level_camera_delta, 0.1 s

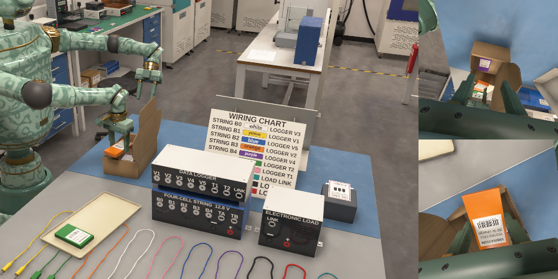R -309 776 1389, 0 100 1, -88 0 47, 57. L -245 676 1661, -11 81 -57, 98 0 -20, 50. Base. Camera 893, 2 46 89, 100 -5 0

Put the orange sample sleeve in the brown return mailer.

R507502535499480499490 L500500500 B500500500
